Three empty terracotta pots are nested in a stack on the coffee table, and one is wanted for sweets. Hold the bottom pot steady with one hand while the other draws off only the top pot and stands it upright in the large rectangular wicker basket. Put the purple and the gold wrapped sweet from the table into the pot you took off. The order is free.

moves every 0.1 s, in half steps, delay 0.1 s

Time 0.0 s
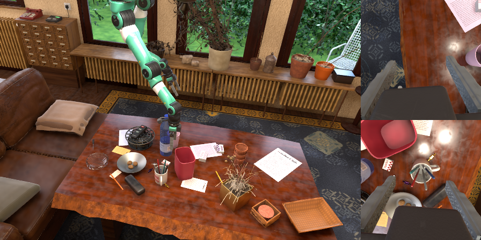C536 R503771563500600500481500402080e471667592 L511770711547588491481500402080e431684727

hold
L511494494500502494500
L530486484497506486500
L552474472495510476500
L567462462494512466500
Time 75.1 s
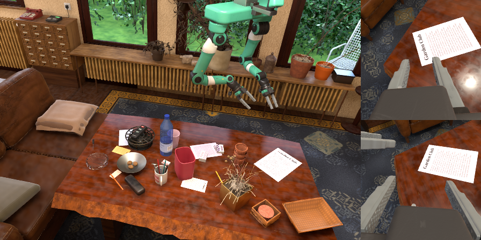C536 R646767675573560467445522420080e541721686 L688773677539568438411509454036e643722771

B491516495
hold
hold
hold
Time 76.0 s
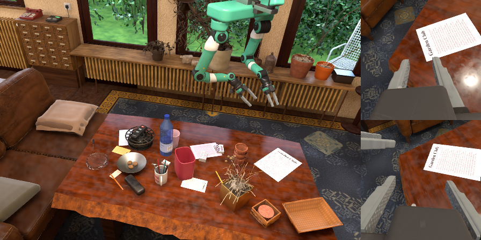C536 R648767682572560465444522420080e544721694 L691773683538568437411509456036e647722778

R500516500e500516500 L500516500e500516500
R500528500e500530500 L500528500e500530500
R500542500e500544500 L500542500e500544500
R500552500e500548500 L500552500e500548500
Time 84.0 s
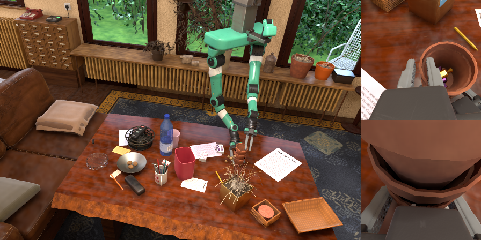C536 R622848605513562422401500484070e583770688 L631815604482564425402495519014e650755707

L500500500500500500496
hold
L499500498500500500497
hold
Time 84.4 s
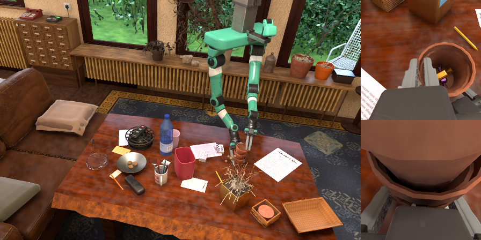C536 R622848605513562422401500484070e583770688 L631815604482564425402495519004e650755707

L500500500500500500497
hold
L504500499
L504500499501500497506
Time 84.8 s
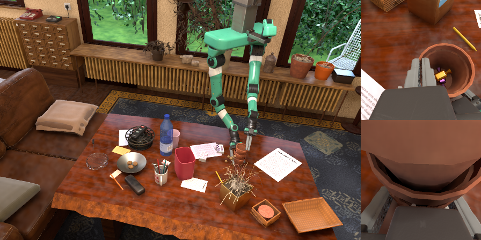C536 R622848605513562422401500484070e583770688 L630815604481564425402494519003e650755707

hold
hold
hold
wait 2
L502484499
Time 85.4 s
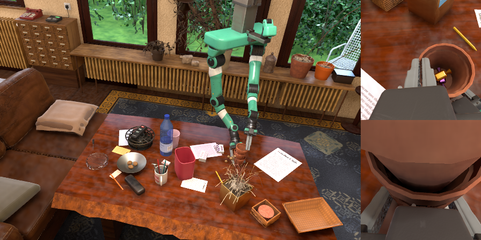C536 R622848605513562422401500484070e583770688 L630815604481564426402494519003e650755707

L502466499
L501452497
L499450498
L499448498
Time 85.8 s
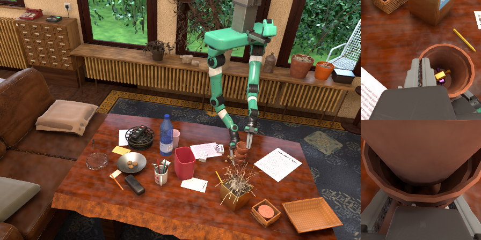C536 R622848605513562422401500484070e583770688 L631809604482564426402495519003e650757709

L500448500
L499462498
hold
hold
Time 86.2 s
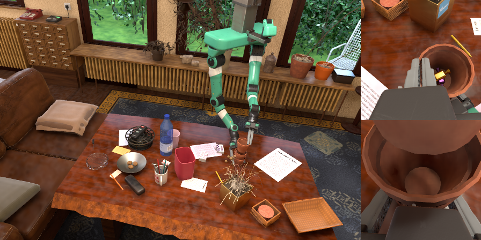C536 R622848605513562422401500484070e583770688 L631801604482564426402495519003e650757710

hold
L500500500
hold
R500500500
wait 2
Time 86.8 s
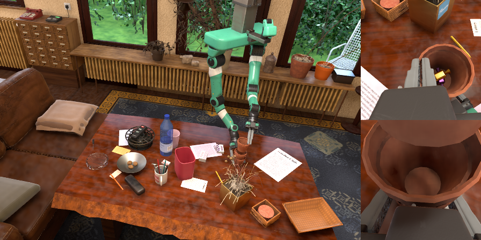C536 R622848605513562422401500484070e583770688 L631801603482564425402495519003e650758710

hold
R500500500500500500510 L529500498499494503500
L561502497498486505500
L598504500496478506500
R501498502 L620506502494472507500
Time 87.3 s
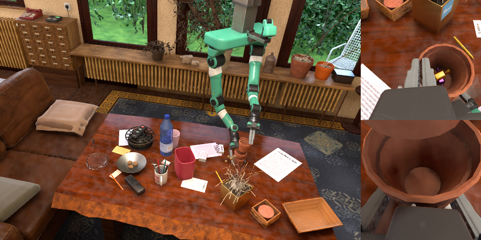C536 R622848605513562422401500484080e583770688 L637802603485563424401493514003e653759711

R498492511 L632504506493468505500
R494484524 L637506513493468505500
R493476533 L637504519493466505500
R492472537 L638506526495466504500
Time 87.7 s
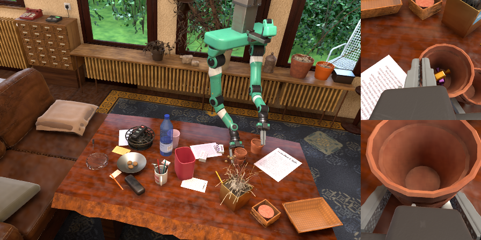C536 R622846607513562422401500484080e581771690 L658802604496560420400490498003e658761714

R493466539 L635502529495468504500
R494460543 L633502536494468502500
R494454547499502498500 L631502543494468502500
R495450549498502494500 L631502549494468502500
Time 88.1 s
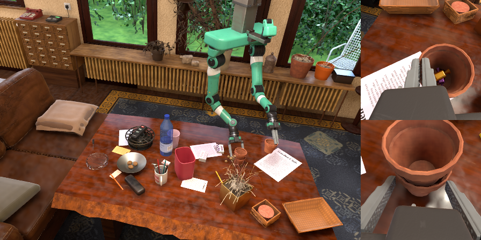C536 R620839615513562423401500484080e572772700 L685803610512557419404487476003e665763720

R496444546496502484500 L628502553494468502500
R500438540495502474500 L626502558496468501500
R504432533494502468500 L622502564496468500500
R508424522494504466500 L619500569497470499500
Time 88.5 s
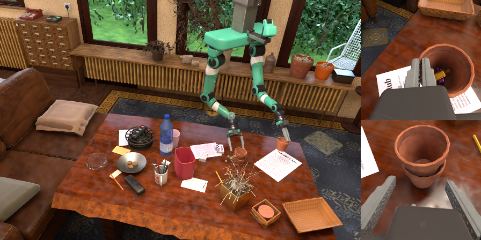C536 R620829623518559421402510485080e562771707 L708804620527555421410485459003e669765725

R515416512492504467500 L618502576497470499500
R518412502492504467500 L615500579497470499500
R521406492490504467500 L610502585497470499500
R522404483489504470500 L607500588499470498500
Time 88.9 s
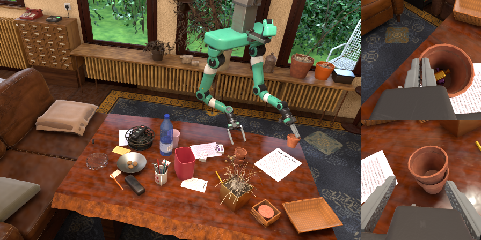C536 R622814626528551419405530487080e556769710 L730804633541554426419484443003e672767731

R524404474488504473500 L603500594501470497500
R524406468487506475500 L600500597501470497500
R522406462485506476500 L596500603501470497500
R520408456483506478500 L591500607503470497500
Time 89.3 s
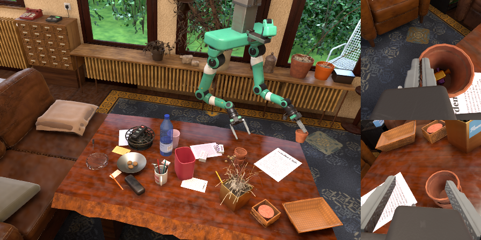C536 R626799622533542415411543487080e557769710 L746804648553553434429485431003e673767735

R519408453482506481500 L584502612505472496500
R515410449483508483500 L580500613505472496500
R512412446482508485500 L575500617507472497500
R508414446482508487500 L572502620507472497500
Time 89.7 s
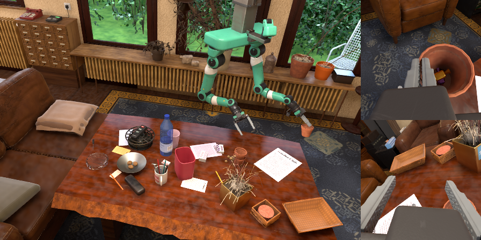C536 R629781613534528410417553485080e563771707 L764804670566553447444489418003e674768740

R504416443483510489500 L565502623510474498500
R503416444482510492500 L561502624510474498500
R497416441482510492500 L556502628513474500500
R496418444483510494500 L551502631513476500500
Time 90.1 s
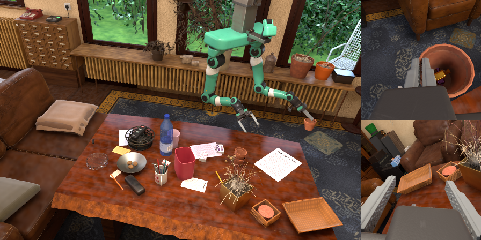C536 R630768604530517406419556484080e569772703 L774805690573555460456493411003e675769743

R491424448483510496500 L542502630515476501500
R491432452484510497500 L535502623515478501500
R490444461487508499500 L528502605513482501500
R491458471490506497500 L520502582511486502500
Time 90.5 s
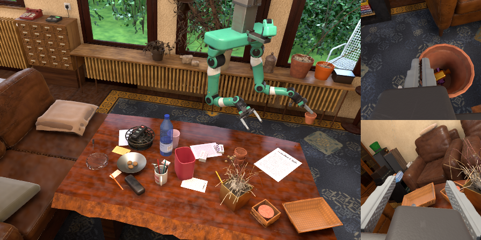C536 R629752593525505403420557483080e577771695 L783805716578558477470502404003e677769748

R496474482 L512500549
L504500522
hold
hold
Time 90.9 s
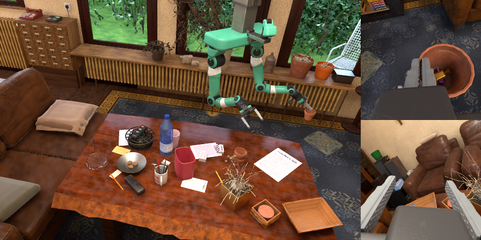C536 R628748590523502403420558482080e578771693 L785805724578560483475506403003e677769749

hold
B501500499
B505497492
R500500500 B513491479
B523485463
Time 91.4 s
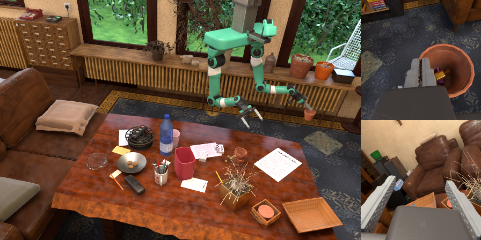C536 R626748589521502402420558484080e577771691 L785805720578560482473506404003e678769744

B532479450
B538474439
B542471432
B544469428
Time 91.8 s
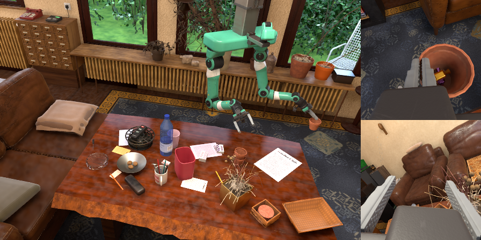C536 R608748574508502400418558494080e573771683 L783805683575560472461506408003e679769723

B544469428
B541471432
B537474439
B531479450
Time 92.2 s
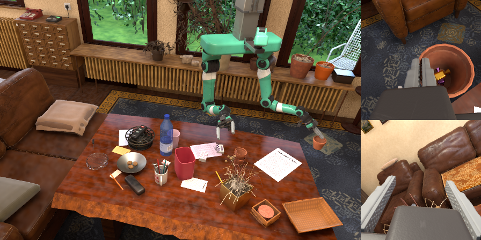C536 R570748554485502401419558513080e561771667 L765805620567560455441506420003e674769679

B523484463
B514491477
B506497490
B507500489
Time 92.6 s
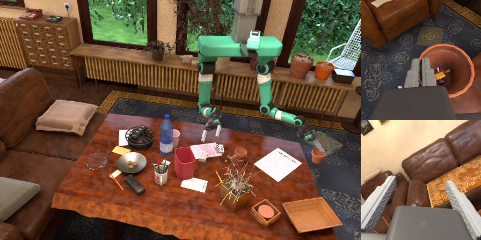C536 R552748549475502403421557521080e556771663 L753806595562560449433506426003e670769666

B517499477
B530497460
B540495447
B548494437
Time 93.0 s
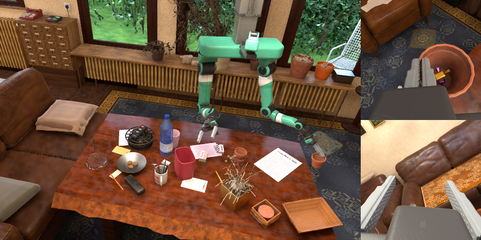C536 R542748545467502406423558528080e555771657 L747806574557560444427506432003e668769649

B552493430
B554493428
B552493429
B549493434
